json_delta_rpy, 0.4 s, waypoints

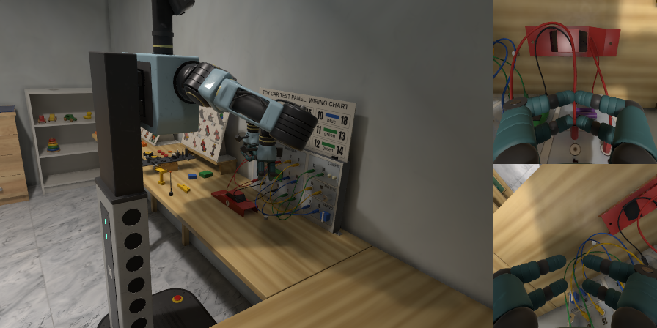R 320 -221 185, 0 0 -100, 58 82 0, 18, tips 19 -18 109, 19 17 109, -19 17 109, -19 -17 109. L 436 2 172, 0 0 -100, 1 100 0, 0, tips 19 6 110, 19 -7 110, -19 -9 109, -19 9 109. Base. Camera -374 -1023 593, 57 76 -31, 80 -59 5

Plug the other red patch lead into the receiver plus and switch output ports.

{"right": {"thumb": {"thumb_x": 0.0, "thumb_y": -0.3, "thumb_z": -0.1}, "index": {"index_x": 0.0, "index_y": 0.6, "index_z": 0.6}, "middle": {"middle_x": 0.0, "middle_y": -0.2, "middle_z": -0.1}, "ring": {"ring_x": 0.0, "ring_y": 0.0, "ring_z": 0.2}}, "left": {"position": {"x": 4.1, "y": 1.1, "z": -0.2}, "rotation": {"roll": 0.0, "pitch": -0.4, "yaw": 0.5}, "thumb": {"thumb_x": 0.0, "thumb_y": -3.3, "thumb_z": -2.3}, "index": {"index_x": 0.0, "index_y": 4.1, "index_z": -2.2}, "middle": {"middle_x": 0.0, "middle_y": 2.6, "middle_z": -1.4}, "ring": {"ring_x": 0.0, "ring_y": -2.1, "ring_z": -1.4}}, "base": {"forward": 0.1, "left": 0.0, "turn_left": 0.0}}
